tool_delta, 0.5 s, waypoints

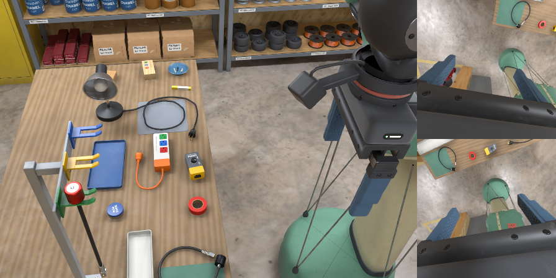R 84 364 922, 0 100 0, -3 0 100, 110. L 169 381 336, -4 100 0, -4 0 100, 110. Camera 1938, 0 71 71, 100 0 0

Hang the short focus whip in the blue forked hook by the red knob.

R501500500500500500500 L677563568502533496445
